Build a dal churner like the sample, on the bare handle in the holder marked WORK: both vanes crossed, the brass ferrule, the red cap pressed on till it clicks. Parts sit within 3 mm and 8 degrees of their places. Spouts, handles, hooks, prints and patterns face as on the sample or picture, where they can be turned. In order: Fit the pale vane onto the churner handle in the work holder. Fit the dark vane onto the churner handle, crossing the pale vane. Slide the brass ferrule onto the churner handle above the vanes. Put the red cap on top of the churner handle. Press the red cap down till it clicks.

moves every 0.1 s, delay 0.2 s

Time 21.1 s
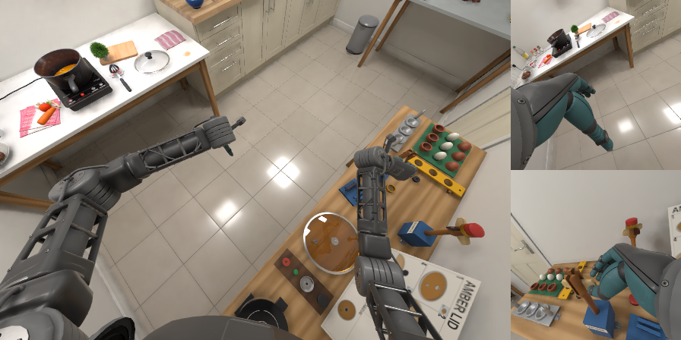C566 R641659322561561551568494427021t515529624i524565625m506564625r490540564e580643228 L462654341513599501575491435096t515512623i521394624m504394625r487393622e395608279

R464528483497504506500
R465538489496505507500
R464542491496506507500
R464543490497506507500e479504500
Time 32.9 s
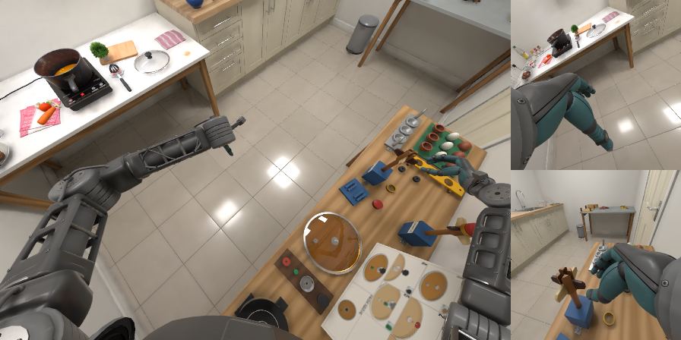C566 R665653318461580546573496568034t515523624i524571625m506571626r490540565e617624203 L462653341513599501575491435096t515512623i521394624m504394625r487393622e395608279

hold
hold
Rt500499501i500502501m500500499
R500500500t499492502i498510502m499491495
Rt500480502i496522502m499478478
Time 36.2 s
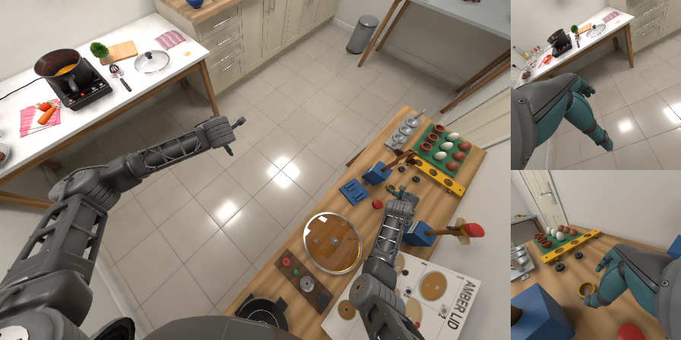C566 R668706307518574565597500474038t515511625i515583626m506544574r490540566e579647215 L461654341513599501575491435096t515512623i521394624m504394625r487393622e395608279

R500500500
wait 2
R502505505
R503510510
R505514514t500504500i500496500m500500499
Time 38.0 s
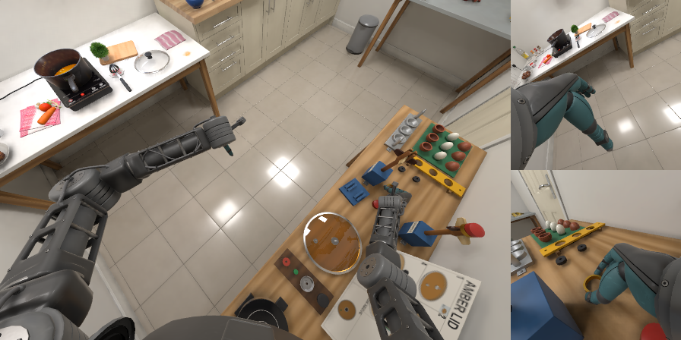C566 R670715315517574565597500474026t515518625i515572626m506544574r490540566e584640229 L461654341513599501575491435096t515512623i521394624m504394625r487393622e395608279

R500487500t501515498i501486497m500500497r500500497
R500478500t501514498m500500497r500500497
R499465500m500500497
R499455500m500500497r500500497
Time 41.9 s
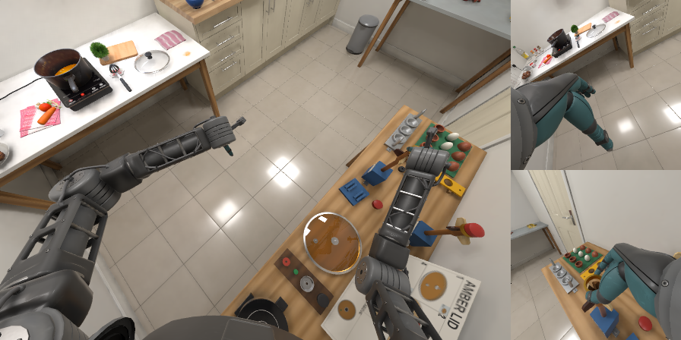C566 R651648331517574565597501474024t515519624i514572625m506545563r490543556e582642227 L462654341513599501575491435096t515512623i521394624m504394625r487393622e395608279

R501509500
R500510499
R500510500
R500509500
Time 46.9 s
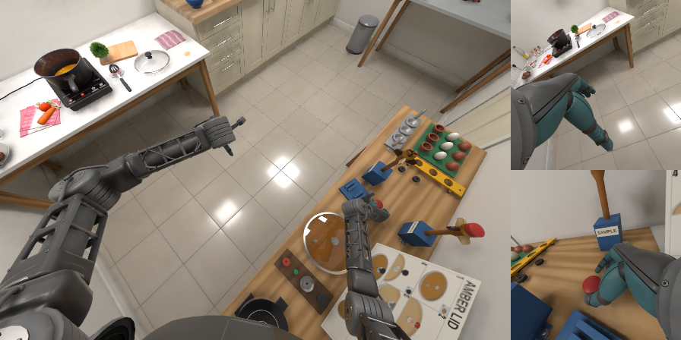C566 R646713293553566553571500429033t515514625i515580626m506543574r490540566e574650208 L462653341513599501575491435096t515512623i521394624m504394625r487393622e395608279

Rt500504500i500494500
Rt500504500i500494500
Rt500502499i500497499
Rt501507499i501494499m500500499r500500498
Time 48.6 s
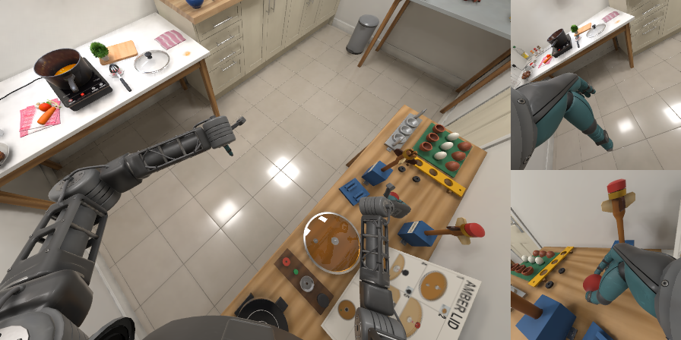C567 R650676300542567561582500443024t515519624i515572625m507544565r490541558e584644198 L465648344513599501575491435096t515512623i521394624m504394625r487393622e399603282

R501453527500486500500e520492510
R501453527500486500500e520491513
R501456525500488500500e520491514
R500461523500489500500e518490514
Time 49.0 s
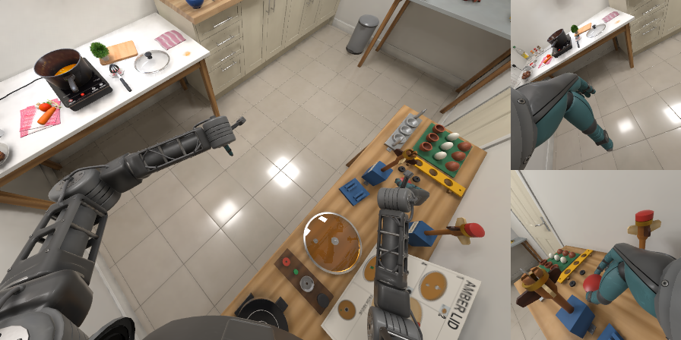C566 R647662308530567568591500459025t514519624i515572625m507545563r490542556e588646199 L461654341513599501575491435096t515512623i521394624m504394625r487393622e395608279

R500471518500491500500
R500480512500494500500
R500491505
R500497501501499500500
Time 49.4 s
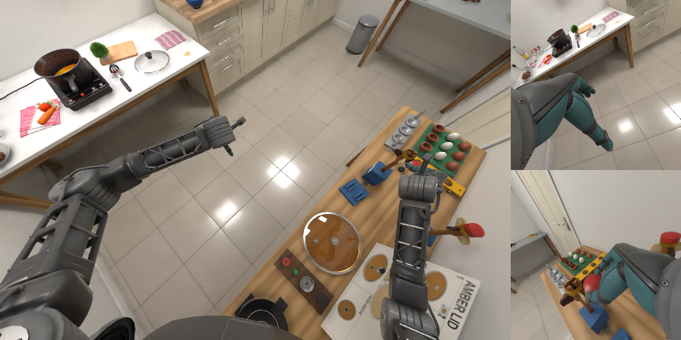C567 R650642319520567572596500473025t514519624i515572625m507545563r490542556e597637207 L465648344513599501575491435096t515512623i521394624m504394625r487393622e399603282

hold
hold
hold
R503500508
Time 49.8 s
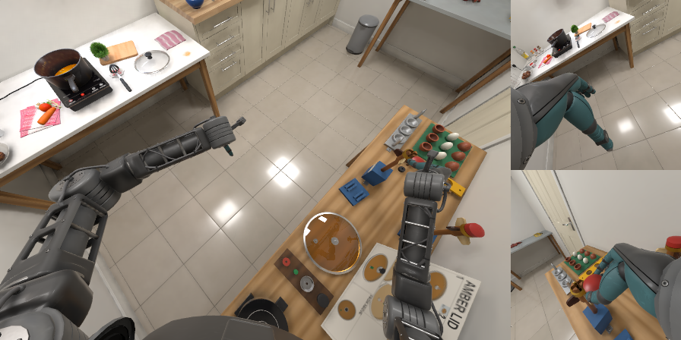C566 R646646317519566572597500474025t514519624i515572625m507545563r490542556e594643204 L461654341513599501575491435096t515512623i521394624m504394625r487393622e395608279

R506499516
R508499525
R509500527501500500500
R508502523e504494521
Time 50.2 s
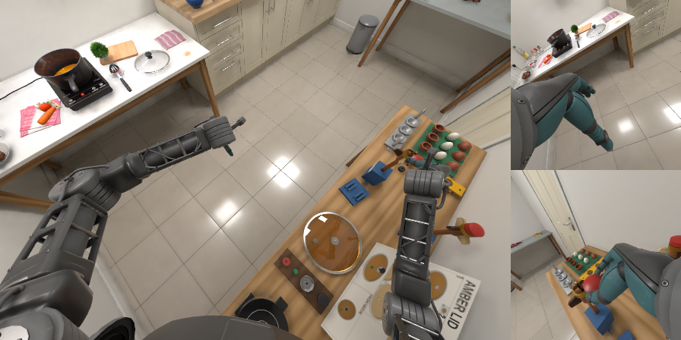C567 R652640324519566572597500474025t514519624i515572625m507545563r490542556e598636213 L465648344513599501575491435096t515512623i521394624m504394625r487393622e399603282

R506504516
R504504508
hold
hold
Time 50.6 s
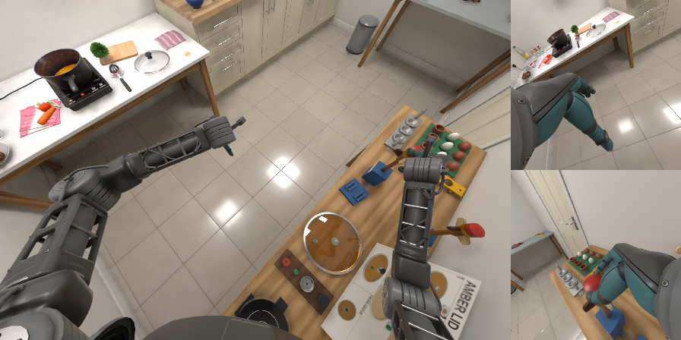C566 R651646330519566573597500474025t514519624i515572625m507545563r490542556e595640217 L462653341513599501575491435096t515512623i521394624m504394625r487393622e395608279

hold
hold
R500503499
R499506499
R499508499
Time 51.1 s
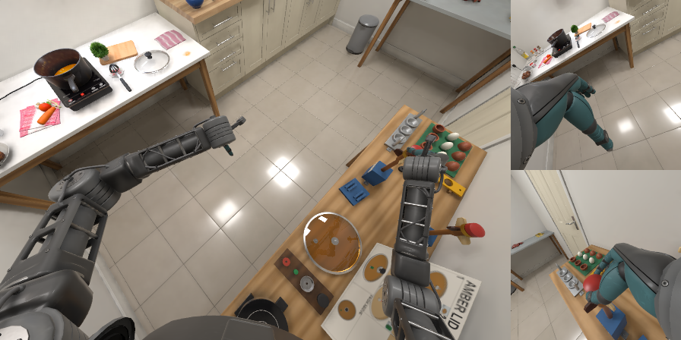C567 R655641333519566573597500474025t514519624i515572625m507545563r490542556e599634219 L465648344513599501575491435096t515512623i521394624m504394625r487393622e399603282

R500508500
hold
R500502500
hold
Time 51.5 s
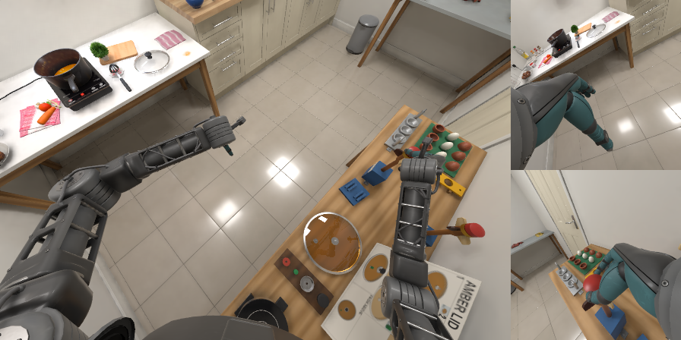C566 R651650330519566573597500474025t514519624i515572625m507545563r490542556e594640216 L461653341513599501575491435096t515512623i521394624m504394625r487393622e395608279

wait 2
Rt500507499i501493499
Rt499500500i500499500
Rt500498500i500502500
Rt500496500i500504500
Rt500494500i500508500m500499503r500499502
Rm500499506r500499505
Rt501498500i500504500m500499507r500499505
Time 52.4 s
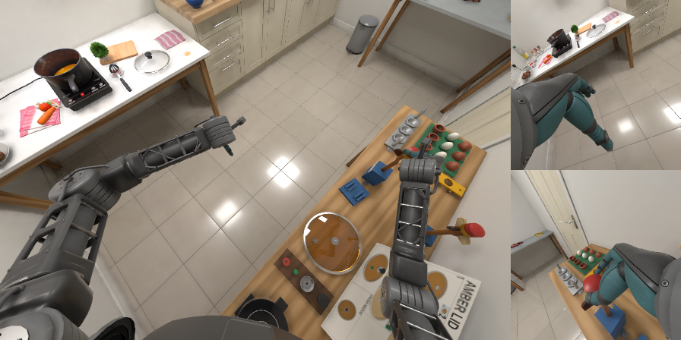C566 R651650330519566573597500474031t514514624i515577626m507544564r490542557e594640216 L461653341513599501575491435096t515512623i521394624m504394625r487393622e395608279

Rt501501500m500500506r500499506
R500497500m500500505r500499505
R499492501
R499488501r500500502
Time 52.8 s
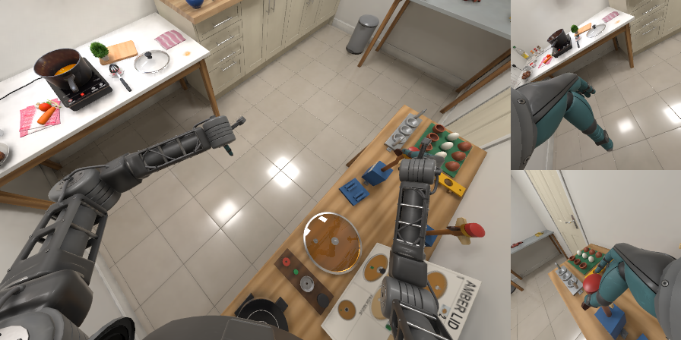C566 R651650330519566573597500474034t515513624i515581626m507543572r490540564e594640216 L461653341513599501575491435096t515512623i521394624m504394625r487393622e395608279

R499487501
R499490500
hold
hold
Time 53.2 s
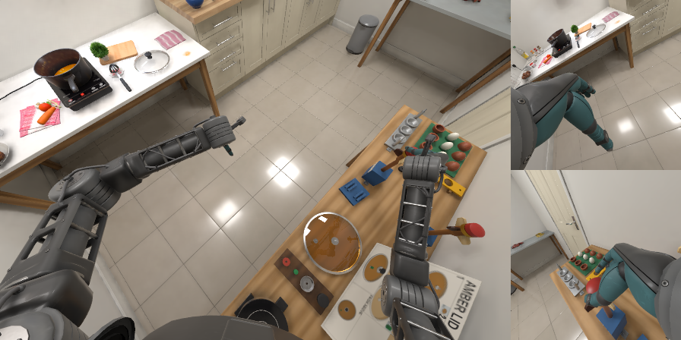C566 R650645331519566573597500474034t515513624i515581626m507543574r490540566e594640217 L461653341513599501575491435096t515512623i521394624m504394625r487393622e395608279

hold
Rt500512500i500488500m500500501
hold
Rt500511500i500487500
Rt500510500
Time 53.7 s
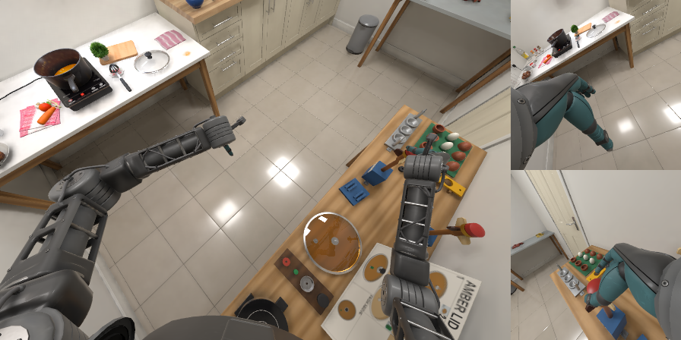C566 R650645331519566573597500474026t515518625i515575626m507543574r490540566e594640217 L461653341513599501575491435096t515512623i521394624m504394625r487393622e395608279

Rt500508500i500494500
Rt500504500i501494500
Rt500500499i500497499
Rt500505498i501493498m500500499r500500499
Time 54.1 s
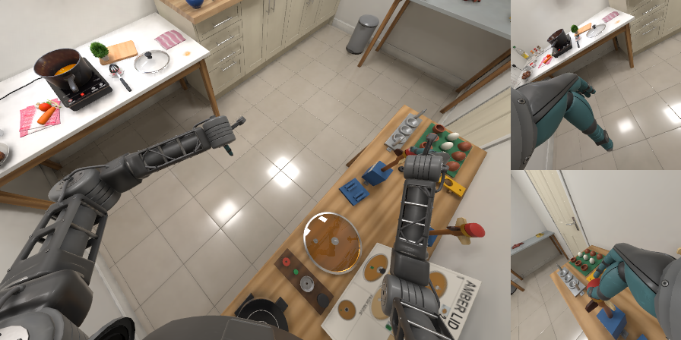C566 R650645331519566573597500474009t515530625i515565626m507543574r490540566e594640217 L461653341513599501575491435096t515512623i521394624m504394625r487393622e395608279

R500501500t500499500i500499500m499500500r500500501
R500504500t500504499i500495499m500500499r500500499
R500507500t501507498i501493498m500500497r500501498
R500507500t501511497i502489496r500500497
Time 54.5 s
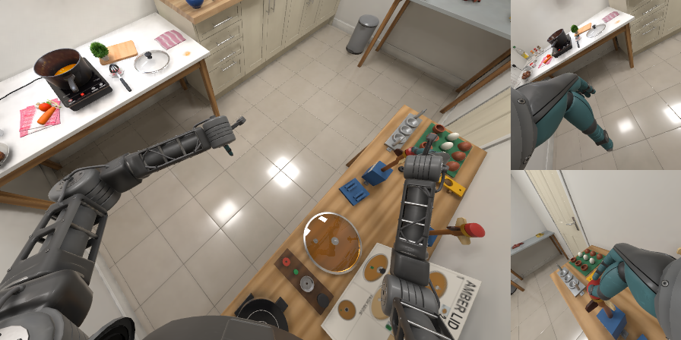C566 R650645331519566573597500474005t515532624i516560625m506543574r490540566e594640217 L461653341513599501575491435096t515512623i521394624m504394625r487393622e395608279

R500507500m500500497r500500497
R500508499m500500497r500500497
R500509499500500500500i500498500m500500497r500500497
R499511498t499503499i500499500m500500497r500500497
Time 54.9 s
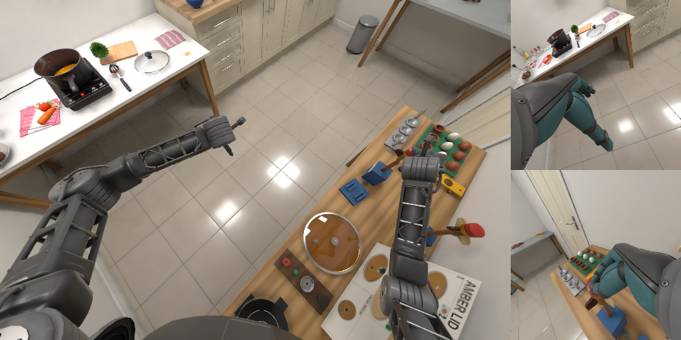C566 R650647331519565573597500474000t517539622i517551622m506543571r490540562e594640216 L462653341513599501575491435096t515512623i521394624m504394625r487393622e395608279

R499511498t499502500i500502501m500500497r500501497e501500497
R499511499t498500500i499504501m500500497
R499511499t498498501i499506502
Rt497498501i498507503m500501499
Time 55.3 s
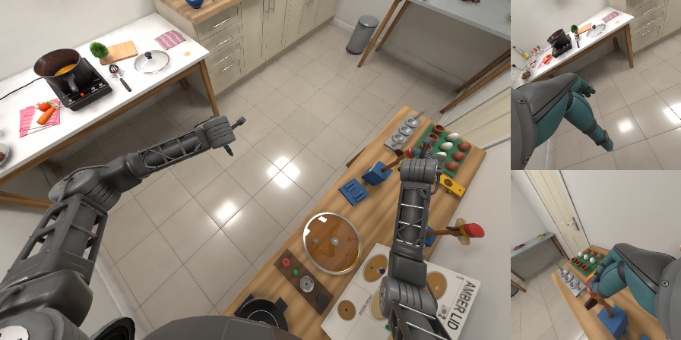C566 R650647331520564574597500475000t518539622i518551622m507544567r490541559e594640215 L462653341513599501575491435096t515512623i521394624m504394625r487393622e395608279

Rt497497501i498508503m500500501r500500502
R499508499t497495501i498510503m500500502
R498504499t497488502i497519504m500499503r500499504
R499499500t498480501i498528504m500498504r500499505
R500495500t499480500i498529503m500498504r500499505
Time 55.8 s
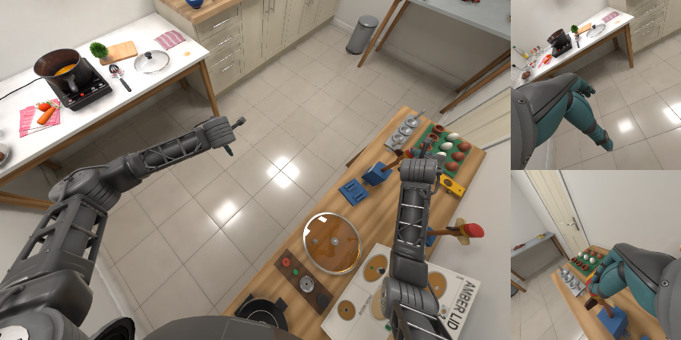C567 R654642333520564574597500474001t516532624i517552622m507544567r490541560e598635218 L465648344513599501575491435096t515512623i521394624m504394625r487393622e399603282

R501495500t500486500i499526501m500499504r500500504
Ri499510500m500502504r500500502
R500501500i500502500
R500507500i500498500
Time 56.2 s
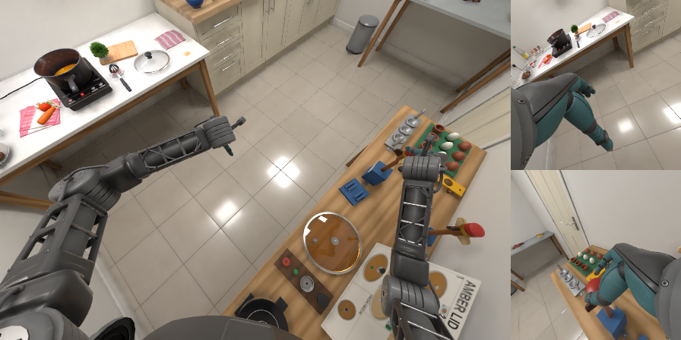C567 R654640333519565573597500474035t515513625i515584625m507542572r490540566e598634219 L465648344513599501575491435096t515512623i521394624m504394625r487393622e399603282

R500512500
R500513500
R500510500i500499500
R500505500
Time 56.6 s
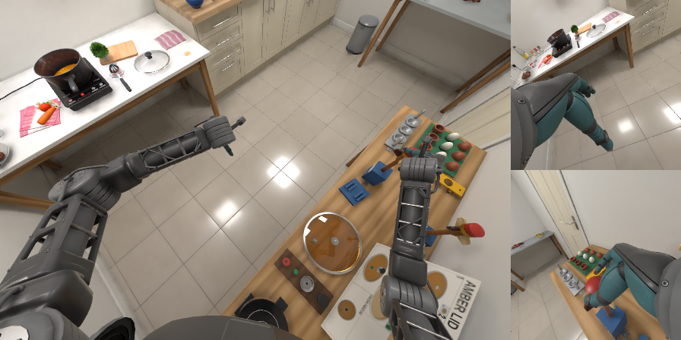C567 R654644333519565573597500474036t515512625i515582625m507544574r490540566e597635219 L465648344513599501575491435096t515512623i521394624m504394625r487393622e399603282

hold
hold
Rt500504500i500495500
hold
Rt500504500i500495500
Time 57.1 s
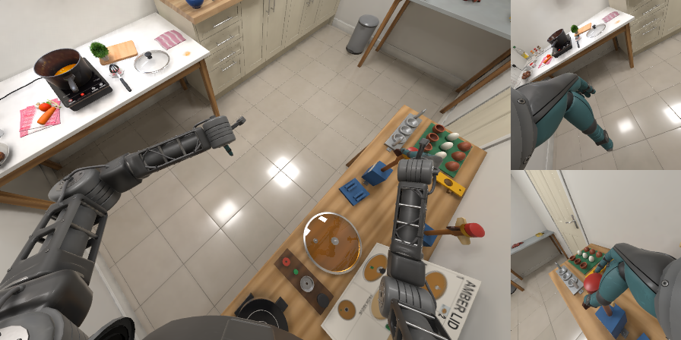C566 R650651331519565573597500474035t515513625i515580625m507544574r490540566e593641216 L461653341513599501575491435096t515512623i521394624m504394625r487393622e395608279

Rt500504500i500496500
Rt500504500i500496500
Rt500504500i500496500
Rt500501500i500501500
Rt500505499i500496499
Rt500510498i501491498m500500497r500500497
